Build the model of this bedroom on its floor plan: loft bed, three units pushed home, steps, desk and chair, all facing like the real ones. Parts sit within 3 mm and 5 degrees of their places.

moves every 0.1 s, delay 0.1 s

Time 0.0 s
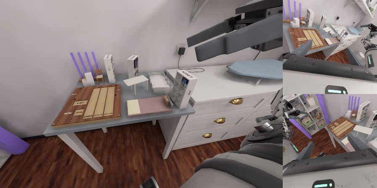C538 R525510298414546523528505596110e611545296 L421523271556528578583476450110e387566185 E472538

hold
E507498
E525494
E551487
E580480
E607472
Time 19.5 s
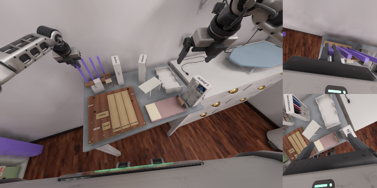C553 R555558336497594534600500508110e616531284 L402593374488593534594501533011e398542284 E495553

L502471496
L504470490
L509475477
L514484463
L517490457
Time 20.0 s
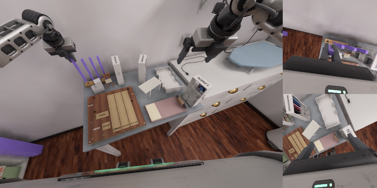C553 R555558336497594534600500508110e616531284 L404579368487593534594501533011e393537281 E495553

L519494457
L524502460
L528510465e490501485
L526518472
L521521480
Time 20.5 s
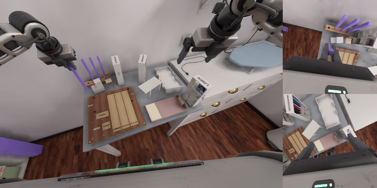C553 R555558336497594534600500508110e616531284 L416577346487593534594501533011e383537268 E495553

L513520490
L505515497
L501510499
L500506500
L500502500501500500500
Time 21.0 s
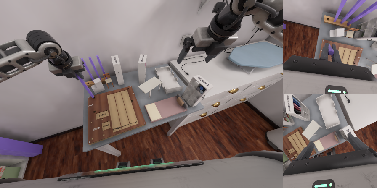C553 R555558336497594534600500508110e616531284 L422586341488593534594501533011e383540267 E495553

hold
L500500500
hold
hold
L500501499
L500503499
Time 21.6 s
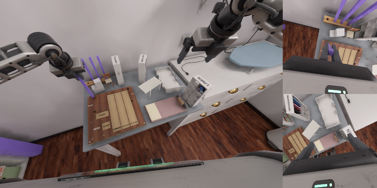C553 R555558336497594534600500508110e616531284 L422587341488593534594500533011e383541267 E495553

L500504499
L500505500
L500507500
L500508500
L500508500
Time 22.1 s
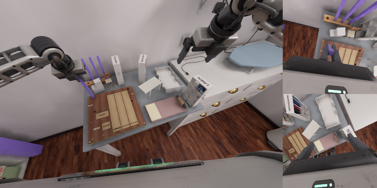C553 R555558336497594534600500508110e616531284 L422590341488593534594500533011e383542266 E495553

L500507500
L500504500
hold
L500501500
hold
L500501500500500500518
hold
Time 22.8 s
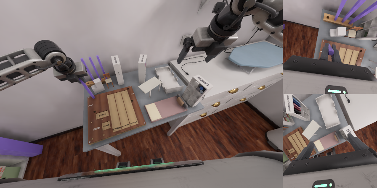C553 R555558336497594534600500508110e616531284 L422592341488593534594500533011e383543266 E495553

hold
hold
L500498501
L499490504
L497483510
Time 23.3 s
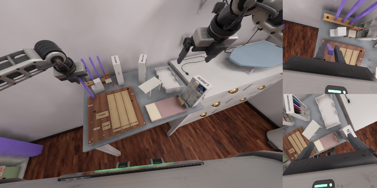C553 R555558336497594534600500508110e616531284 L422592341488593534594500533029e383543266 E495553

L492488524
L486494537
L483487538
L484476535500500500500
L490476537
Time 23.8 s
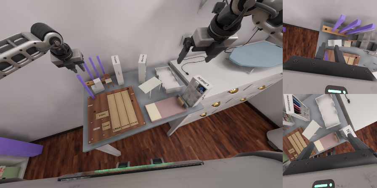C553 R555558336497594534600500508110e616531284 L416584357488593534594500533029e388541274 E495553

L496483540
L499489536
L499492528
L499496515
hold
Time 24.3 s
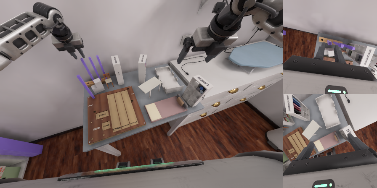C553 R555558336497594534600500508110e615531284 L414576375488593533594500533029e400536287 E495553

hold
L500500500500500500500
hold
hold
L499511502
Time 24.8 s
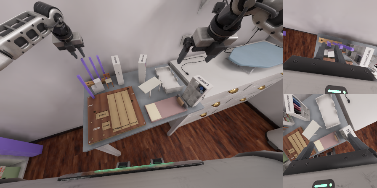C553 R555558336497594534600500508110e616531284 L414576375488593534594500533029e401535288 E495553

L498522504
L498526504
L499525504
L499524504
L499522503
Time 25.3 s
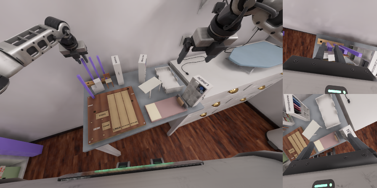C553 R555558336497594534600500508110e616531284 L413588377488593534594500533029e402540288 E495553

L499513502
hold
L500500500
L500500500500500500471
hold
hold
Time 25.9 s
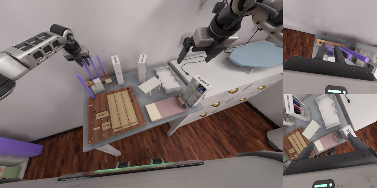C553 R555558336497594534600500508110e616531284 L413592378488593534594500533015e404542289 E495553

hold
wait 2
L500488500
L501476499
L502466497
L504461494
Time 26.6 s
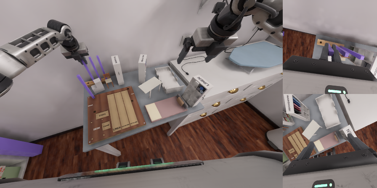C553 R555558336497594534600500508110e616531284 L413585377488593534594500533011e403538289 E495553

L510457488
L517457482
L525463480
L534474481
L542493487
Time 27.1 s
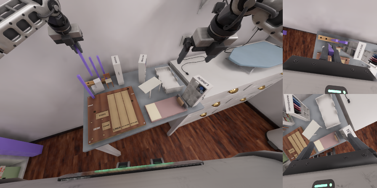C553 R555558336497594534600500508110e616531284 L422564369488593534594500533011e400531288 E495553

L547510492
L548520494
L548522495
L548522495
L548521495
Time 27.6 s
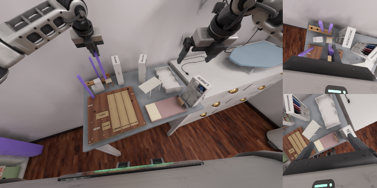C553 R555558336497594534600500508110e616531284 L445569365488593534594500533011e407534292 E495553

L548518494
L548517493
L544517492
L536518493
L521518496
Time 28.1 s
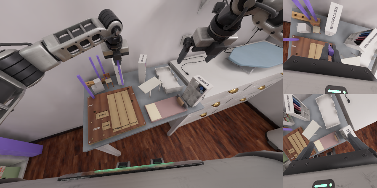C553 R555558336497594534600500508110e615531284 L474581361488593534594500533011e425540299 E495553

L507516499
L501510500
L501506500
hold
hold
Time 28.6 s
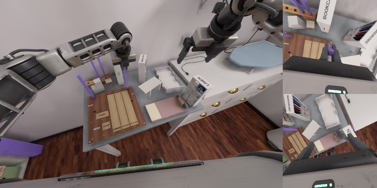C553 R555558336497594534600500508110e616531284 L477587360488593534594500533011e426543299 E495553

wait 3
L499501500
L499502500
L499504500
L500505500
L500507500
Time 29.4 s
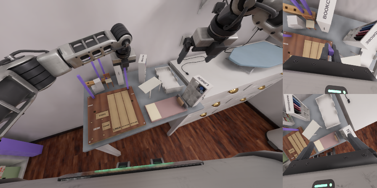C553 R555558336497594534600500508110e616531284 L477588360488593534594500533011e426543299 E495553

L500508500
L499509500
L500508500
L500504500
L500501500
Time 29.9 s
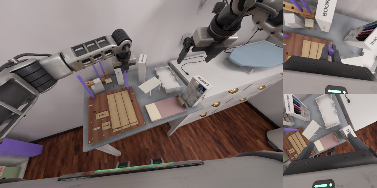C553 R555558336497594534600500508110e616531284 L477592360488593534594500533011e426545299 E495553

hold
hold
L500500500500500500518
hold
hold
hold
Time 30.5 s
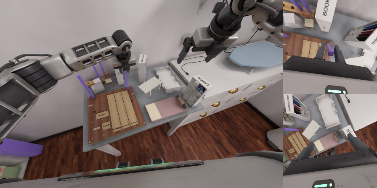C553 R555558336497594534600500508110e616531284 L477592360488593534594500533029e426545299 E495553

L501492498
L502479495
L503466493
L504457492
L496457496
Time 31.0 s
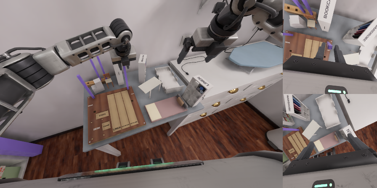C553 R555558336497594534600500508110e616531284 L478581358488593534594500533029e426542299 E495553

L480467503499500500500
L465482511
L457497516499500500500
L454506518
L454508518
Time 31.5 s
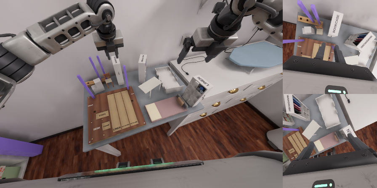C553 R555558336497594534600500508110e616531284 L462570363488594533594500533029e418534298 E495553

L454508518
L454508519500500500500
L454508519
L454507519
L459505518501500500500
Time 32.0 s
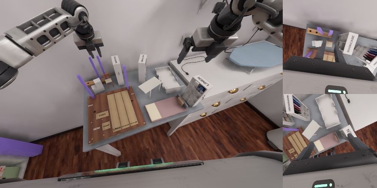C553 R555558336497594534600500508110e616531284 L437574373489594532594500533029e409535293 E495553

L468503515502500501500
L479502510502500501500
L491501504
hold
hold
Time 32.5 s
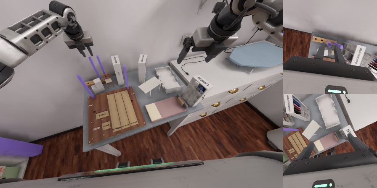C553 R555558336497594534600500508110e616531284 L424576379488593534594500533029e408535292 E495553

L500511502
L499522504
L498526504
L498525504
L499524504
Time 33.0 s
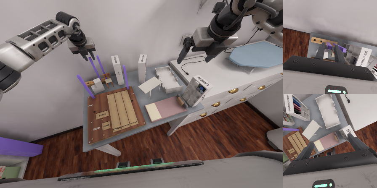C553 R555558336497594534600500508110e616531284 L423586380488593534594500533029e409539293 E495553

L499522504
L499513502
L500504500
hold
L500500500500500500471
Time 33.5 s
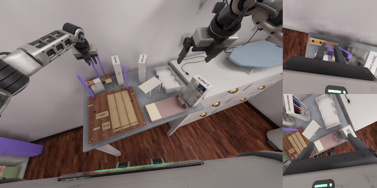C553 R555558336497594534600500508110e616531284 L423592381488593534594500533029e411542293 E495553

hold
hold
hold
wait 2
L500488500
L501474500
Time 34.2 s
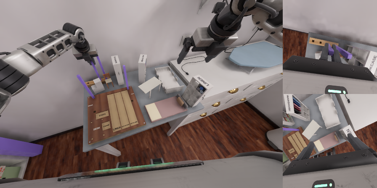C553 R555558336497594534600500508110e616531284 L423592381488593534594500533011e411542293 E495553

L502464497
L504459493
L507455487
L511453481
L513457473
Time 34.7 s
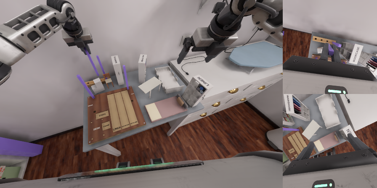C553 R555558336497594534600500508110e616531284 L426570377488593534594500533011e407533292 E495553

L513465467
L510488460
L508512455
L505528455
L503534457
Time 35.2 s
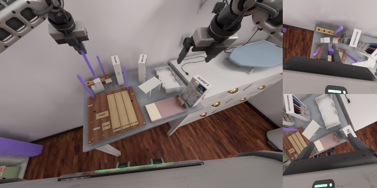C553 R555558336497594534600500508110e616531284 L432562356488593535594500533011e397531285 E495553

L502534456
L501530453
L499523449e478505468
L498518448e479500467
L498516452
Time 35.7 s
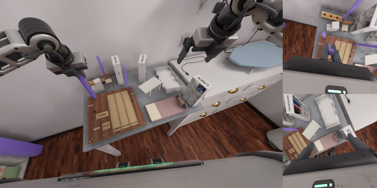C553 R555558336497594534600500508110e616531284 L432577330488593535594500533011e384538269 E495553

L498517458
L499517474
L500516490
L500512498
L500507499
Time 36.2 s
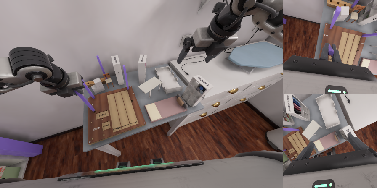C553 R555558336497594534600500508110e616531284 L431586316488593534594500533011e378539257 E495553

hold
L500501500
hold
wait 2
L501501500
L501502500
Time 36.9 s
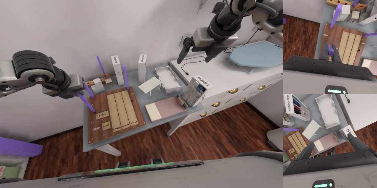C553 R555558336497594534600500508110e616531284 L431587315488593534594500533011e378540257 E495553

L500504500
L500505500
L500507499
L500508500
L500508500
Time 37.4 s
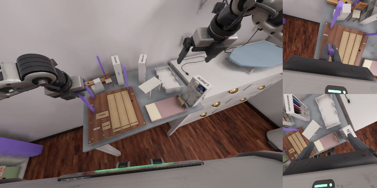C553 R555558336497594534600500508110e616531284 L431589315488593534594500533011e378541257 E495553

L500507500
L500505500
hold
hold
L500501500500500500518
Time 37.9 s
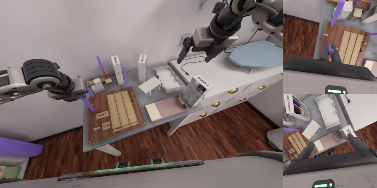C553 R555558336497594534600500508110e616531284 L431592315488593534594500533011e378542256 E495553

hold
hold
hold
L500492501
L499480504
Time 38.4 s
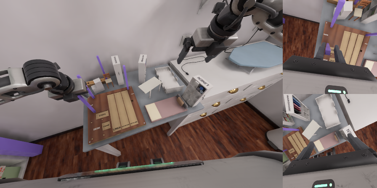C553 R555558336497594534600500508110e616531284 L431593315488593534594500533029e378542256 E495553

L495474514
L489474530
L486476540
L485477543
L487478543e510492521
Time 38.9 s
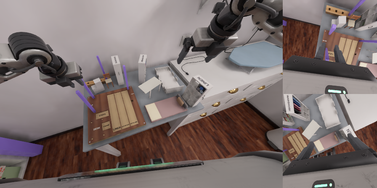C553 R555558336497594534600500508110e616531284 L427580327488593534594500533029e380539262 E495553

L490481544e514492525
L496487547e518495528
L505496548500500500500
L513505547
L519511545
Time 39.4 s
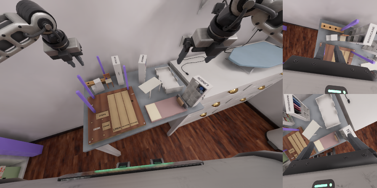C553 R555558336497594534600500508110e616531284 L424572352488594533594500533029e389536277 E495553

L521513544
L520511544
L516505541
L510499534
L504498523
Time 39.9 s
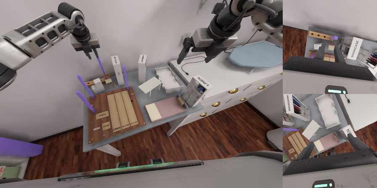C553 R555558336497594534600500508110e616531284 L434577376488594533594500533029e410536294 E495553

L501499510
hold
hold
L500500500501500500500
hold
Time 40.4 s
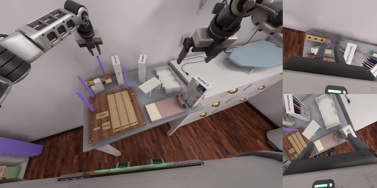C553 R555558336497594534600500508110e616531284 L435576382488594533594500533029e416534297 E495553

hold
L499511502
L499522503
L499527504
L499525505
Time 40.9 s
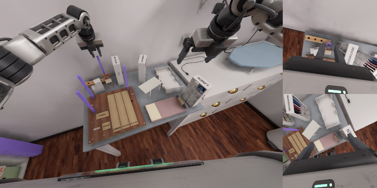C553 R555558336497594534600500508110e616531284 L435581383488593534594500533029e417536297 E495553

L499524504
L498522503
L499514502
hold
hold
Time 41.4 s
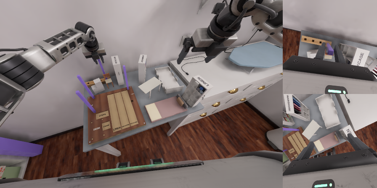C553 R555558336497594534600500508110e616531284 L434593385488593534594500533029e420541297 E495553

L500500500500500500471
L499500500
hold
hold
hold
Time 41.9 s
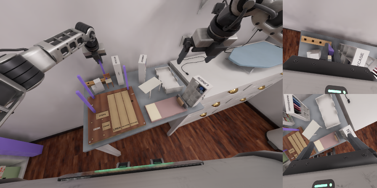C553 R555558336497594534600500508110e616531284 L434593385488593534594500533011e420541297 E495553

hold
L500488500
L500475499
L498466496
L493462492
L486459485
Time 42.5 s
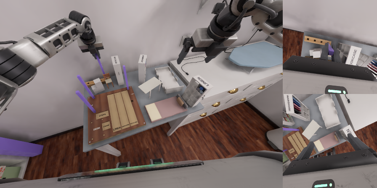C553 R555558336497594534600500508110e616531284 L433581384488593534594500533011e417537297 E495553

L483459477
L492465469
L507475465
L525493468
L538508472
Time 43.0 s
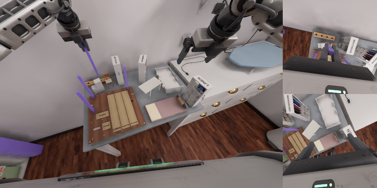C553 R555558336497594534600500508110e616531284 L431563369488593535594500533011e403531290 E495553

L544516474
L545518475
L545518476
L545518476
L545517475
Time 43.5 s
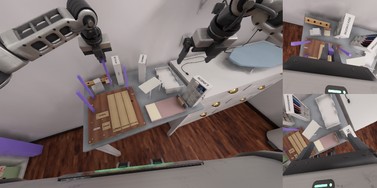C553 R555558336497594534600500508110e616531284 L455572355488593534594500533011e406536291 E495553

L544516474500500500500
L544514474
L543513473
L539513473
L532515476e518500507
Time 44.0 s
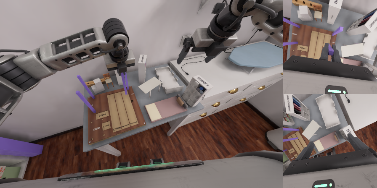C553 R555558336497594534600500508110e616531284 L479580340488593534594500533011e418541297 E495553

L519515486e511495505
L506514495
L501511499
L500506500
L500503500
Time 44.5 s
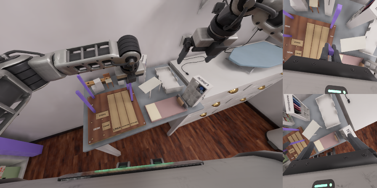C553 R555558336497594534600500508110e616531284 L486587335488593534594500533011e423542298 E495553

L500501500
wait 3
L500501500
L499502500
L499503499
L500505500
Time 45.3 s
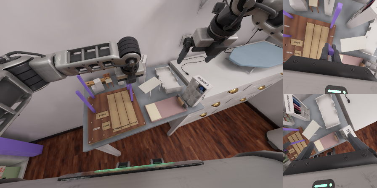C553 R555558336497594534600500508110e616531284 L486588335488593534594500533011e423543298 E495553

L500507500
L500508500
L500508500
L500508500
hold
